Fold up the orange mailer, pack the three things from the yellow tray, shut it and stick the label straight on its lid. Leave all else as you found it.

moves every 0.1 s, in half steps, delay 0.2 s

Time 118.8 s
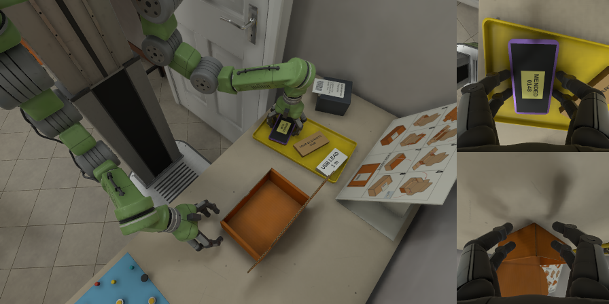C561 R476684293558581509486500599064t519460647i518540646m482540647r482460646e389662337 L539691388500600500590500456075t519547646i518456646m482456646r482543646e470650412

L498468501
Re500502500 L497440499e502452499
L494424490
R496498501 L490424474500502500500
L483450445500506500500
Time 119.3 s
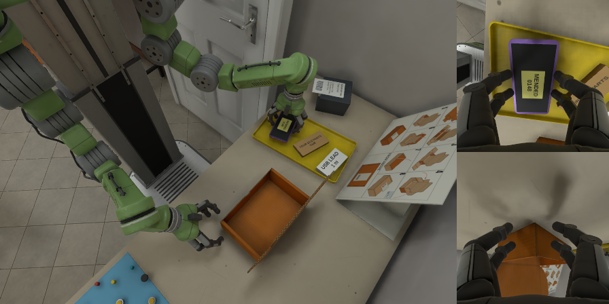C561 R476684293558581509486500599064t519460647i518540646m482540647r482460646e389662337 L539683387500600500590500456066t519541646i518459646m482459646r482541646e470642412

L474476418500510500500
L471490404500510500500
L470490400500510500500
L470490400498510501500
L470492402498510501500
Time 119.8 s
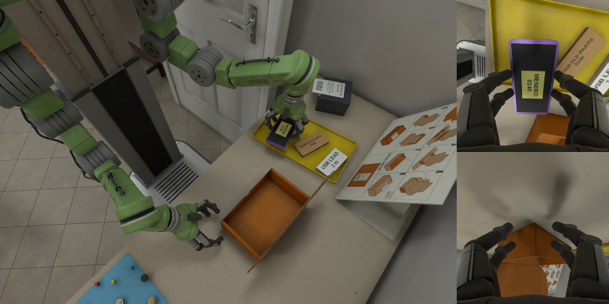C561 R476684293558581509486500599064t519460647i518540646m482540647r482460646e389662337 L533674365500600501586500449066t519541646i518459646m482459646r482541646e471635404

L470492402497510499500
L470492402497510499500
L471492404498510501500
L471492404498510501500
L470490402499510498500
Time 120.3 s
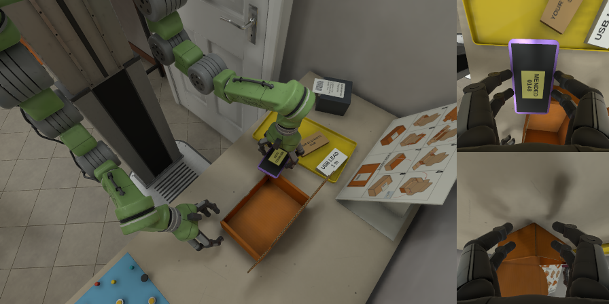C561 R476684293558581508486500599064t519460647i518540646m482540647r482460646e389662338 L526672341500600500581500442066t519541646i518459646m482459646r482541646e474631391

L470490402497512499500
L471490404497512499500
L472492406498510501500
L477492419498508501500
L483492440497506499500
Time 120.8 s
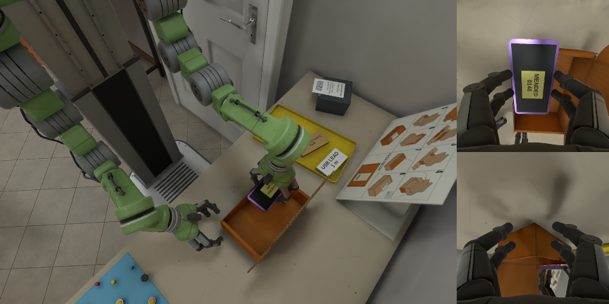C561 R476684293558581508486500599064t519460647i518540646m482540647r482460646e389662338 L517671311499600501574501433066t519541646i518459646m482459646r482541646e476625374

L490494469
L497496493
hold
hold
hold
